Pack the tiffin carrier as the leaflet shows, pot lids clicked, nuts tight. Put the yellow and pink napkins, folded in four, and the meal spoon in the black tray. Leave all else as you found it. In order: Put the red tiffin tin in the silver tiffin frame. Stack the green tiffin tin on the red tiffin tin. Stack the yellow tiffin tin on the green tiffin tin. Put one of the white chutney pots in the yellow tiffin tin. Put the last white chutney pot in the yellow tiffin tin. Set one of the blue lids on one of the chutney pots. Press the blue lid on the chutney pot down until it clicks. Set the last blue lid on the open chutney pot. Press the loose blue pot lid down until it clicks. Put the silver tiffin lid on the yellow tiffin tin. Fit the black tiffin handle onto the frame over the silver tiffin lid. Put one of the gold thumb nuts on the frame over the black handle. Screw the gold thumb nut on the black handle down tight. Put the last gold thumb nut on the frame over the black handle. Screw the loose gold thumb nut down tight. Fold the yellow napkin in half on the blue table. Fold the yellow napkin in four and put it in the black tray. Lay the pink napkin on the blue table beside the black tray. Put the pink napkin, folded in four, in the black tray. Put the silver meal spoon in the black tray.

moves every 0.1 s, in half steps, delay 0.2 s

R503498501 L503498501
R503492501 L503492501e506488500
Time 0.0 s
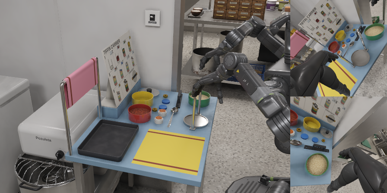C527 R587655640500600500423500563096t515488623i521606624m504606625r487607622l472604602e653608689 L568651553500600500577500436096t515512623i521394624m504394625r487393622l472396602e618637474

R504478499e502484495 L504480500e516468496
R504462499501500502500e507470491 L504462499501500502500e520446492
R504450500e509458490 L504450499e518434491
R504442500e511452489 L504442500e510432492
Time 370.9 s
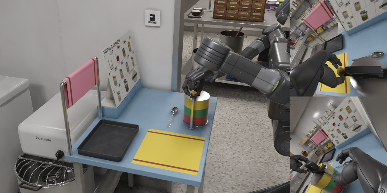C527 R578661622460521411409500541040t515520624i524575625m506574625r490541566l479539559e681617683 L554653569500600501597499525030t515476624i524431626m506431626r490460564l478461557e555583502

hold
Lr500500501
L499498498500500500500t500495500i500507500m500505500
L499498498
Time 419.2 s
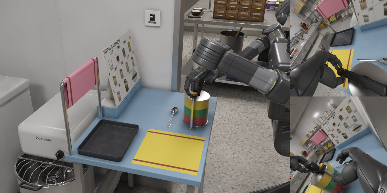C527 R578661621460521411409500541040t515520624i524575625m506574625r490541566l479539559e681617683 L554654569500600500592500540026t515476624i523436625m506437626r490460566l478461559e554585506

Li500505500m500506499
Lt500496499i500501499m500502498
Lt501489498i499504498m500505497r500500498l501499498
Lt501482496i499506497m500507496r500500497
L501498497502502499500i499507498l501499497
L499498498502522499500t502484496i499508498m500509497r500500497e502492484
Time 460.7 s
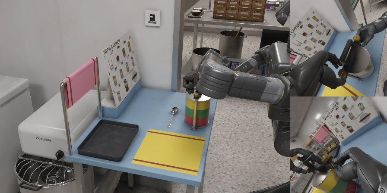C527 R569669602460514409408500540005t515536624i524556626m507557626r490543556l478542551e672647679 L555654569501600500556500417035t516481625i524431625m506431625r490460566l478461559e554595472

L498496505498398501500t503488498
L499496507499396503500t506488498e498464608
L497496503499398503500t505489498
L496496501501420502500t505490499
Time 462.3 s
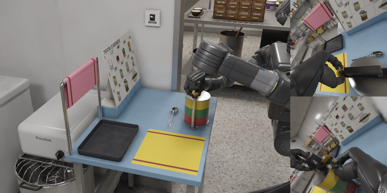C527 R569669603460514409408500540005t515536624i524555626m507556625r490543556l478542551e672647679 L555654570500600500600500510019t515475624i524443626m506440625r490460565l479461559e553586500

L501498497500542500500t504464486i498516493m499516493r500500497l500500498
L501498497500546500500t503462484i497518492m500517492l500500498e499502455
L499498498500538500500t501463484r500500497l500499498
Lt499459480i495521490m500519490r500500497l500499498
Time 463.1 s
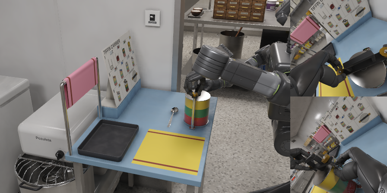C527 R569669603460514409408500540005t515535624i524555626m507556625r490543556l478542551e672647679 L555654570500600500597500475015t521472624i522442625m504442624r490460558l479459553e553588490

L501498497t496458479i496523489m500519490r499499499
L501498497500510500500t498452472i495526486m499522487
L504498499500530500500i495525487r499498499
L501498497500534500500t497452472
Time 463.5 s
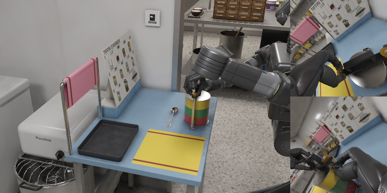C527 R569669603460514409408500540005t515535624i523554626m507556625r490543556l478542551e672647679 L555654570500600500597500475016t521473624i524443625m508441625r490459557l478458551e553588490

L500498494500520500500t497454473i494523488m499524486
hold
hold
Lt495455474
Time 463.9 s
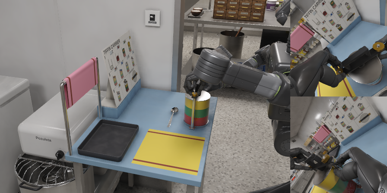C527 R569669603461514409408500540005t515535624i523554626m507556625r490543556l478542551e672647679 L555654570500600500591500459013t521470623i525444625m505441625r490457556l478458551e553589486

L499498496500504500500
L501498497500520500500
L501498497500534500500t493454474i494522489
L500498496500528500500
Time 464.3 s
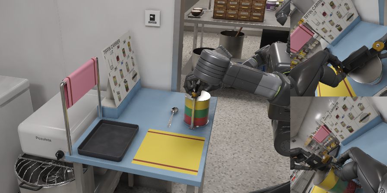C527 R569669603461514409408500540005t515535624i523554626m507556625r490543556l478542551e672647679 L555654570500600500589500454013t522470623i525444625m506441625r490457556l478458551e553590484

hold
Li495524488
hold
hold
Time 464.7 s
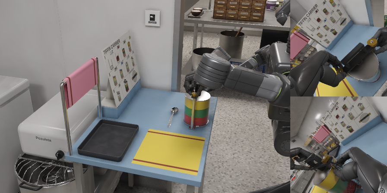C527 R569669603461514409408500540005t515535624i523554626m507556625r490543556l478542551e672647679 L555654570499600500583501445013t524469623i523443625m506441625r490457556l478458551e553591481

L500498496499518498500e503500481
L501498497499532498500
L500498496502526499500
hold
Lt491460476i497520489m497526484
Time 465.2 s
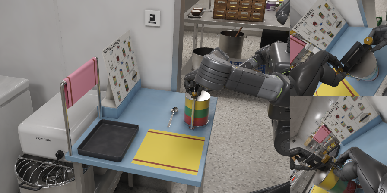C527 R569669603461513409408500540005t515535624i524554626m507556625r490543556l478542551e672647679 L556654571500600501574501433008t523466622i522447624m507440625r490457556l478458551e553592478

hold
hold
L496498489498514501500i497518490
L496498489498528501500
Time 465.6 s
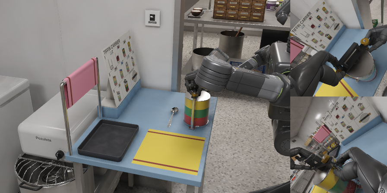C527 R569669603461513409408500540005t515535624i524554626m507556625r490543556l478542551e672647679 L556654571500600501573501432007t522466622i522447624m507440625r490457556l478458551e553593477

Rt501521492m499489495 L493498488498522501500t501461475i497517490m497525485
hold
hold
Lt498467478i496522489m498528484
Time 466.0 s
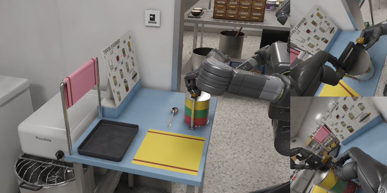C527 R569669602461513409408500540006t515535624i524555626m507556626r490543556l478542551e672647679 L556654571500600501563501423000t525456619i522449623m506441625r490457556l478458551e553594474

hold
Lt499472483i496520491m498524487r500500501l500500501
Lt494493497i499506497m500505496r500501504
Lt491517506i500491500m501478508r500502508l501502504
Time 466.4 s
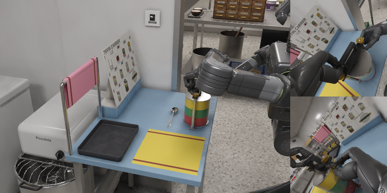C527 R568669602461513409408500540006t515535624i524555626m507557626r490543556l478542551e672647679 L555654570500600501563501423000t525450617i523446625m505460616r490457556l478458551e554594474

Rt501519493i498490496m498487493 Lt490525507i501486500m502475509r500501506l501503507
Li501488500m501477506
Lt492526507m500489503r500500502
Lt492528506m500495501r500500502l500500502
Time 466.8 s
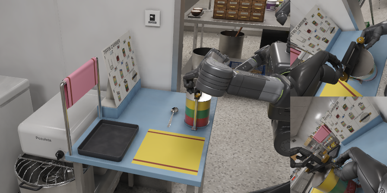C527 R569669602461514409408500540006t515536624i524556626m506557626r490543556l478542551e672647679 L555653571499600501563501423006t520456619i524434625m507436624r490459563l479461557e554594474

Lt491531506
Lt491533505r500500501
Lt490536505r500501501
Lt490536504
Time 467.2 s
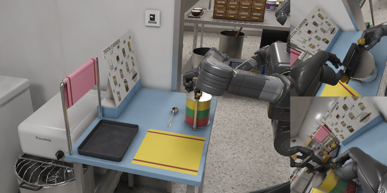C527 R569669602461513409408500540006t515535624i524556626m506557626r490543556l478542551e672647679 L555652571499600502564502423014t519460620i524431625m507431625r490459565l478461559e554594474

Lt489537503
Lt489537502
Lt488537502
Lt488537502
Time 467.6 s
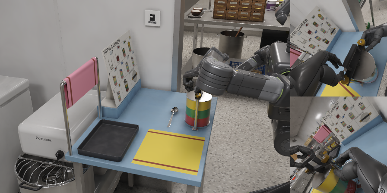C527 R569669602461513409408500539006t515535624i524556626m506557626r490543556l478542551e672647679 L555652571499600502564502423019t519465621i524431625m507431625r490460566l478461559e554593474

Lt487537502
Lt487538502
Rt502521492i497488495m500489494 Lt486539501
Lt485540500
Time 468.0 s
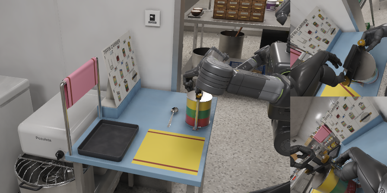C527 R569669602461513409408500539006t515535624i524556626m506557626r490543556l478542551e672647679 L555652572499600502564502423022t518468622i524431625m507431625r490460566l478461559e554593474

hold
Lt485538499
Lt485536499
Lt484535499
Lt484534499
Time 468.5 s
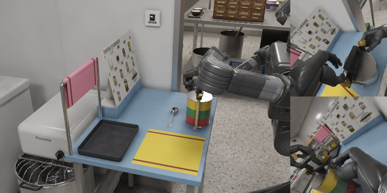C527 R569669602461513409408500539006t515535624i524556626m508557626r490543556l478542551e672647679 L555652572499600502564502423024t517470622i524431625m507431625r490460566l478461559e554593474

Lt484533499
hold
Lt484532499
Lt484531500
Lt484530500
Lt484530500
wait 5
Lt484531500
hold
Lt484531501
Lt485530501
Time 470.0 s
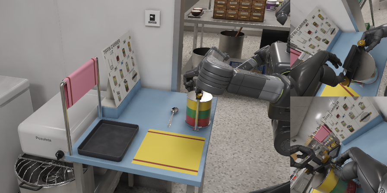C527 R569669602461513409408500539006t515535624i524556626m508557626r490543556l478542551e672647679 L555652572499600502564502423022t516468621i524431625m507431625r490460566l478461559e554593474

hold
hold
Lt485531501
hold
Lt485531502
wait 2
Lt486531501
L501514487t486532501
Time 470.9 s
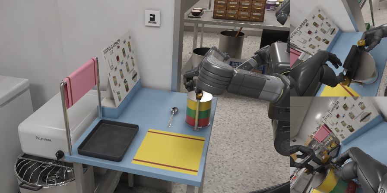C527 R569669602461513409408500539006t515535624i524556626m508557626r490543556l478542551e672647679 L555652572499600502564502423021t516467622i524431625m507431625r490460566l478461559e554593474

L499506492t486533501
L498498494
L500494494t486532500
L501492497t496516499
L501486502t508487501
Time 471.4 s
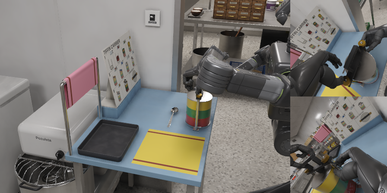C527 R569669602461514409408500539005t515535624i524555626m508557626r490543556l478542551e672647679 L555651571500600500564500423046t504492624i524431625m507431625r490460566l478461559e554593475

L501488502t512478502
Lt511479501
L500498500499500498500
Lt502495500
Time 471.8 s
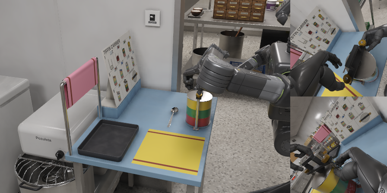C527 R569669602461514409408500540005t515536624i523555626m508557626r490543556l478542551e672647679 L555649571500600500564500423037t511483625i524431625m507431625r490460566l478461559e554592475

hold
hold
hold
hold
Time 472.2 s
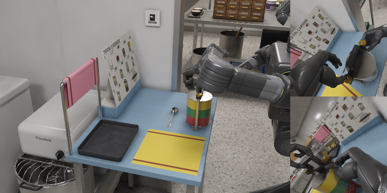C527 R569669603461514409408500540005t515536624i523555626m508557626r490543556l478542551e672647679 L555649571500600500564500423029t515476625i524431625m507431625r490460566l478461559e554592475

L499500498
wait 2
L501498497500492500500
L502498495500484500500e504484509
L504498494501474502500
L506498493501468502500
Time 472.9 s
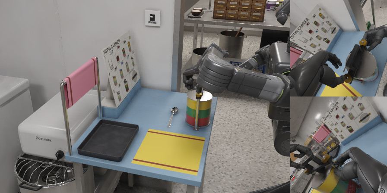C527 R569669603461514409408500540005t515536624i523555626m508556626r490543556l478542551e672647679 L555649571501600500568500426029t515475625i524431625m507431625r490460566l478461559e554591476

L508496493500466500500
L508498493500466500500
L506498493500464500500
Rt503520492m498490495 L506498493500464500500
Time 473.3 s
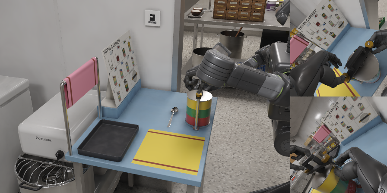C527 R569669603461514409408500540005t515536624i523555626m508557626r490543556l478542551e672647679 L556649570500600500583500445029t515475625i524431625m507431625r490460566l478461559e554587480

L508496493500466500500
L507498491500466500500e504482533
L507498491500466500500e507478534
L506498493500464500500
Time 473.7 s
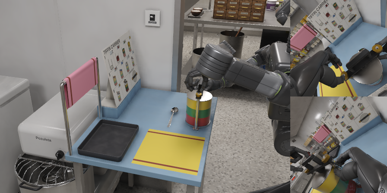C527 R569669603461514409408500540005t515536624i523555626m506557626r490543556l478542551e672647679 L558649569500600501595500468029t515475625i524431625m507431625r490460566l478461559e555584487

L506498493499464498500
L505498491497466499500
L505502491498470501500
L504506494500472500500
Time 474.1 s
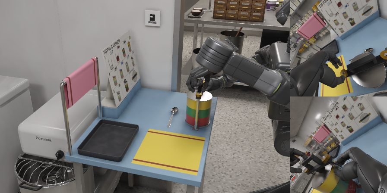C527 R569669603461514409408500540005t515536624i523555626m506557626r490543556l478542551e672647679 L559649568500600500600500493029t515475625i524431625m507431625r490460566l478461559e556581494

L503512497500476500500
L501516497500480500500
L501518497500482500500
L499516498500486500500
